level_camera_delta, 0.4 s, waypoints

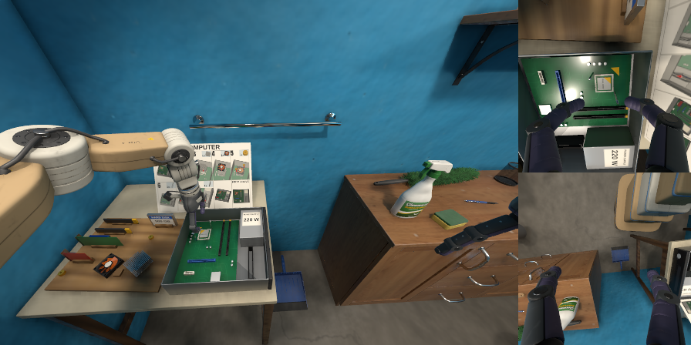R 393 285 149, 0 100 0, -99 0 11, 126, tips 0 -74 146, 0 74 147. L -212 513 390, 0 100 1, -5 -1 100, 58, tips 0 37 140, 0 -37 141. Base. Camera 1394, 0 61 80, 100 0 0

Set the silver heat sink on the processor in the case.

R500500500500500500500i500500500 L500500500500500500568t500537507i500463506
